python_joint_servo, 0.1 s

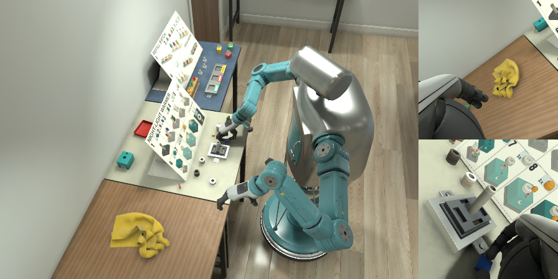R joints 48 42 -69 125 19 -84 69, 433 -137 10, -1 0 -100, 100 7 -1, 9, tips 18 30 107, 18 62 109, 6 44 64. L joints 51 80 -5 121 83 -97 31, 409 402 321, 0 0 -100, -100 0 0, 96, tips 15 12 123, 21 -106 124, 4 -106 125. Torso joints 312. Base. Camera 454 1012 1419, 4 -64 -77, -100 1 -6
right.servo_j([0.844, 0.729, -1.205, 2.184, 0.333, -1.474, 1.213])
right.gripper.move(0.009)
right.move_thumb(0.018, 0.030, 0.107)
right.move_index(0.018, 0.062, 0.109)
right.move_middle(0.006, 0.044, 0.064)
left.servo_j([0.895, 1.402, -0.093, 2.109, 1.444, -1.686, 0.550])
left.gripper.move(0.096)
left.move_thumb(0.015, 0.012, 0.123)
left.move_index(0.021, -0.106, 0.124)
left.move_middle(0.004, -0.106, 0.125)
torso.move(0.312)
base.move(0.000, 0.000, 0.000)

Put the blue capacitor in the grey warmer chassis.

right.servo_j([0.838, 0.725, -1.204, 2.194, 0.322, -1.496, 1.230])
right.gripper.move(0.000)
right.move_thumb(0.017, 0.032, 0.105)
right.move_index(0.019, 0.056, 0.106)
left.servo_j([0.894, 1.402, -0.093, 2.109, 1.444, -1.685, 0.550])
